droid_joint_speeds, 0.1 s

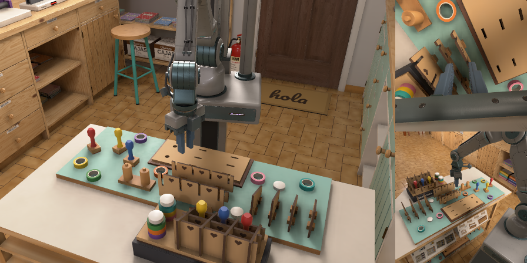R joints 8 27 10 104 -6 50 -48, 554 1 958, -1 0 -100, -81 59 0, 24. Torso joints 506. Base. Camera 1424 162 1592, -83 -12 -55, -14 99 0

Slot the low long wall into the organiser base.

[-0.08, 0.40, 0.12, -0.36, -0.18, -0.02, -0.40, 0.79, 0.000, 0.000, 0.000, 0.00]
